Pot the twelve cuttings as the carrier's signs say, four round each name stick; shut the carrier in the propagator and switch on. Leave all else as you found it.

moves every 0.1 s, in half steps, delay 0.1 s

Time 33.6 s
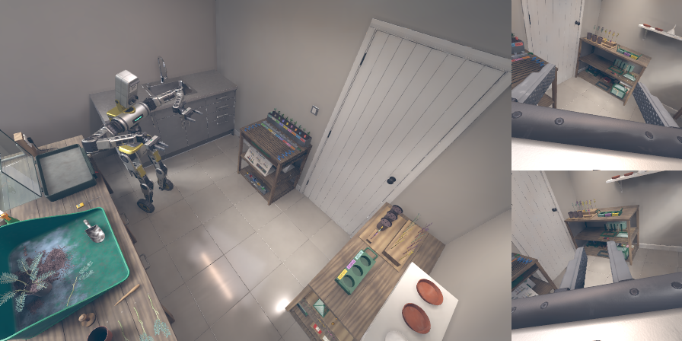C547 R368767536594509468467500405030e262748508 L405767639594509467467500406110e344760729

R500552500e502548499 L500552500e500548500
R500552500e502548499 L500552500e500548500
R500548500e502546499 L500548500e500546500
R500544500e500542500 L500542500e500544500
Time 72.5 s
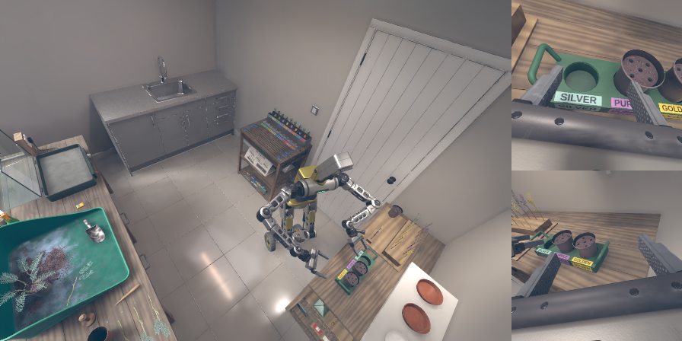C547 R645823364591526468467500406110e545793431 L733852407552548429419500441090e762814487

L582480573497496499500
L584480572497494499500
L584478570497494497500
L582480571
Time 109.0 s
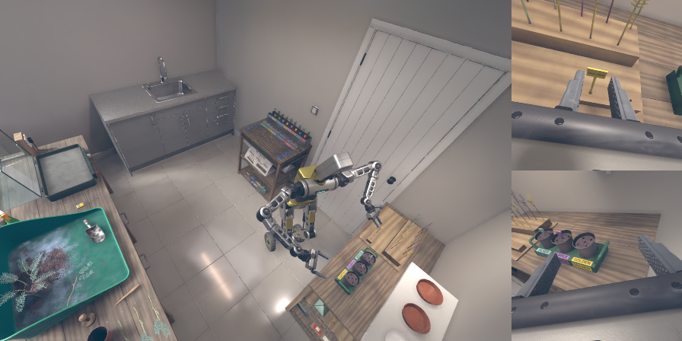C547 R645823364591526468467500406110e545792431 L785852460556550434424500435035e767778550

L509508490
L514512486
L515512483
L513512484
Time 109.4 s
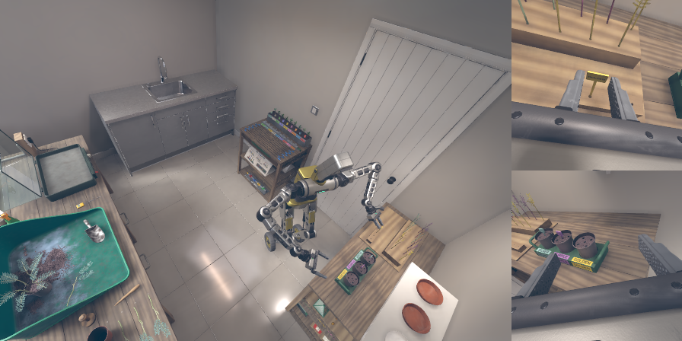C547 R645823364591526468467500406110e545792431 L787854457556550434424500435035e768781549

L510508487
L506504493
L502502499
hold
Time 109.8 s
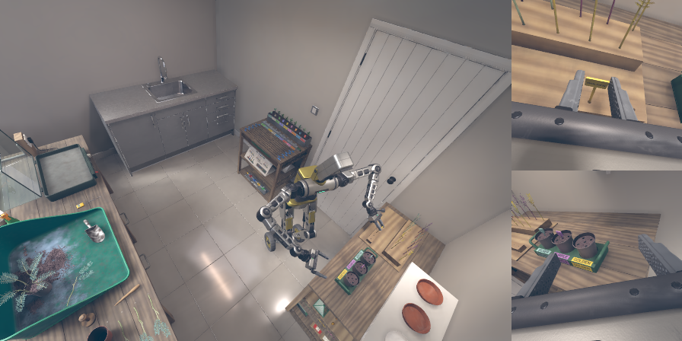C547 R645823364591526468467500406110e545792431 L789855455556550434424500435035e769784548

hold
L500500500500500500493
hold
L500500500500500500496
hold
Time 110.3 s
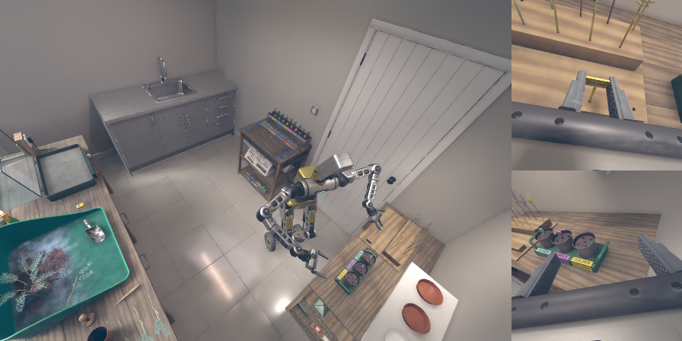C547 R645823364591526468467500406110e545792431 L789855455556550434424500435030e769784548

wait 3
Le499508509
hold
Le498514507
hold
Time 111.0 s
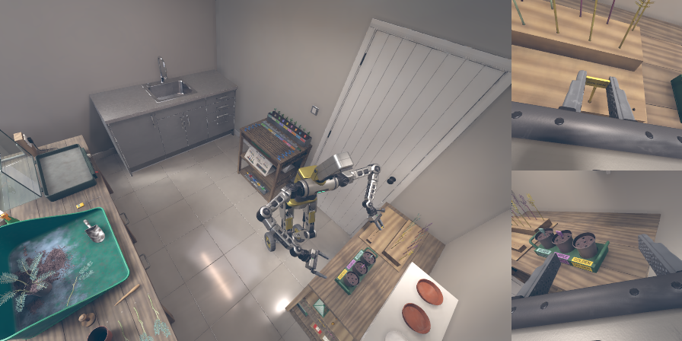C547 R645823364591526468467500406110e545792431 L789855455556550434424500435030e769786549

Le498512507
L500494500
L500482500
L500462500e491484514
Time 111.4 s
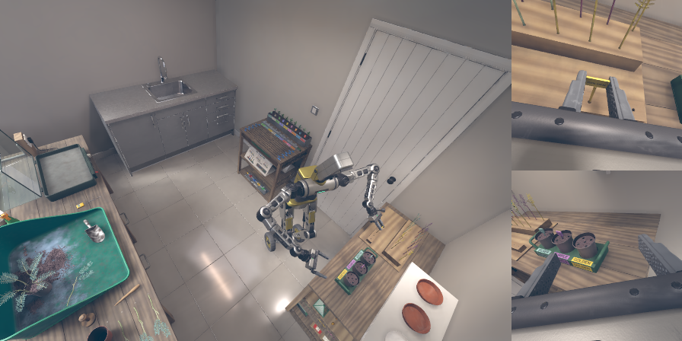C547 R645823364591526468467500406110e545792431 L789854455556550434424500435030e769787551

L499438498
L496420495
L489414489
L477416475
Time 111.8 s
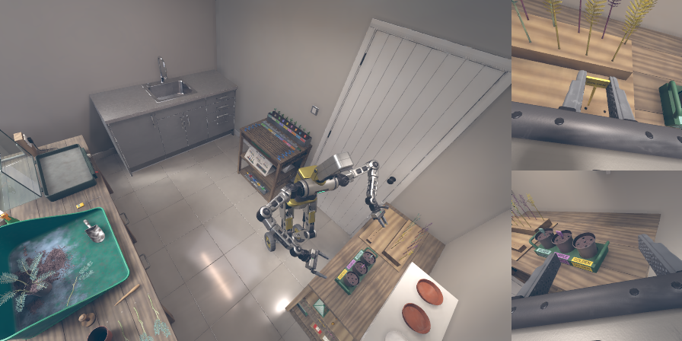C547 R645823364591526468467500406110e545792431 L788840455556550434424500435030e766782554

L463426456
L449446441
L437466428500502500500
L433484423e535654394
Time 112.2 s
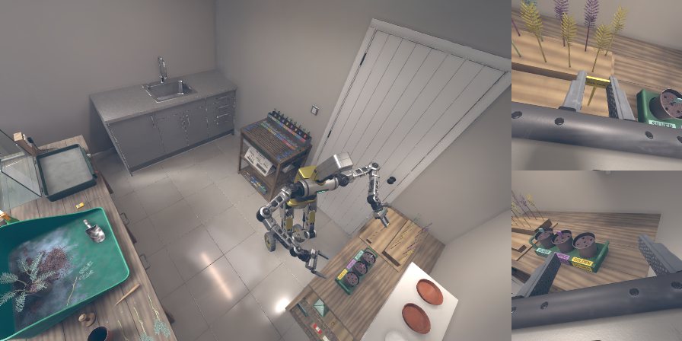C547 R645823364591526468467500406110e545792431 L779826445556550434424500435030e768785551

L430494420e516652371
L426496415e495626356
L427502419500500500500e482586361
L425502418500502500500e471554367
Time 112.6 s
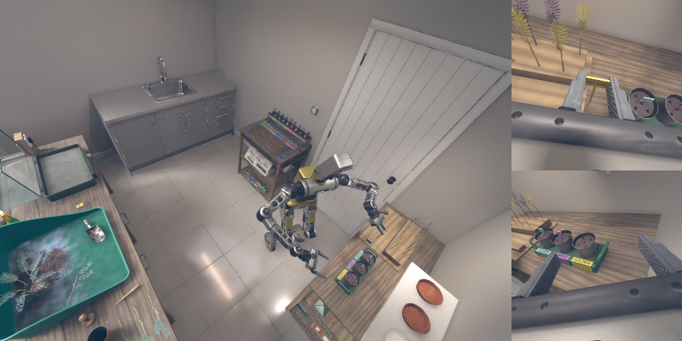C547 R645823364591526468467500406110e545792431 L764825428555550434423500436030e772816525

L425500418
L425500418500502500500
L425500420
L425500420499502498500
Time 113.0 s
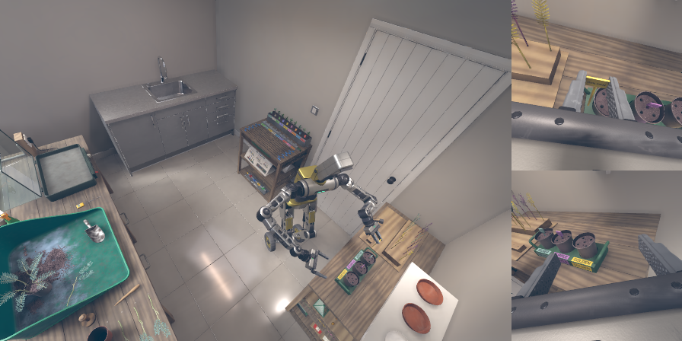C547 R645823364591526468467500406110e545792431 L748825410555550433423501437030e764825498

L425500420
L427500419
L427500419500502500500
L427500419
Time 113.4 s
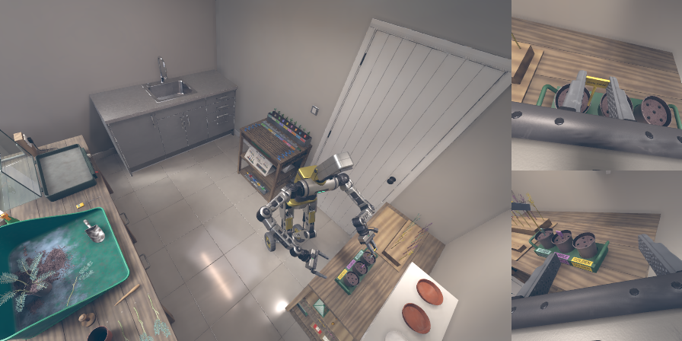C547 R645823364591526468467500406110e545792431 L732825393555550433422501437030e751826478

L425500420
L427500419498504501500
L427500419
L431502422e413488453
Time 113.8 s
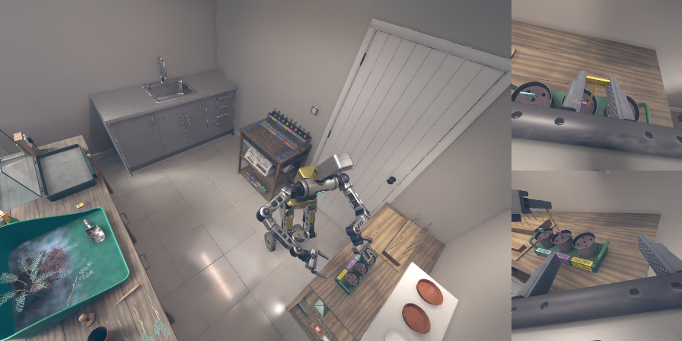C547 R645823364591526468467500406110e545792431 L716825376554550432421502438030e735822463

L435504429
L449514443
L468528463
L484536481
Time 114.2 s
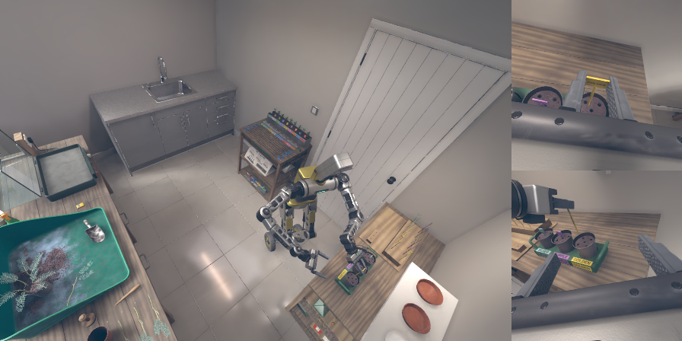C547 R645823364591526468467500406110e545792431 L703826362554550432421502438030e718819454

L495532493
L499520498
L502510499
hold
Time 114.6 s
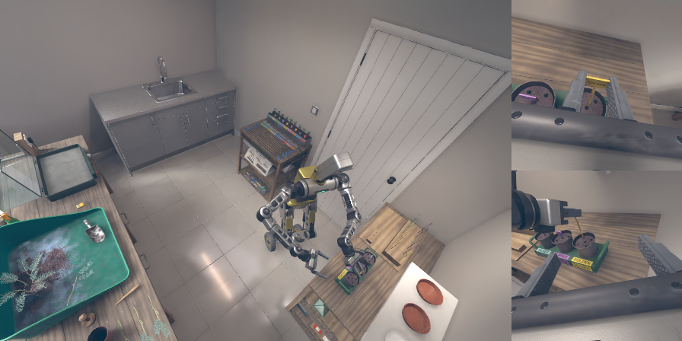C547 R645823364591526468467500406110e545792431 L702832360554550432421501439030e715820454

hold
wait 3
L503498501
hold
hold
